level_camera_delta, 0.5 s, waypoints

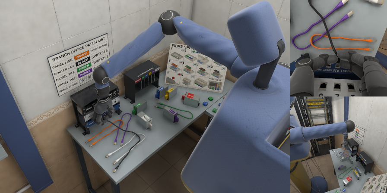R -237 1125 1024, -7 100 5, -71 -1 -70, 1, tips 0 -14 160, 15 6 157, -15 13 161. Base. Camera 1205, 0 67 74, 100 -1 0

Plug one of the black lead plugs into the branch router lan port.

R508498492499500499499t500516489i500495496m500486492 B500500500
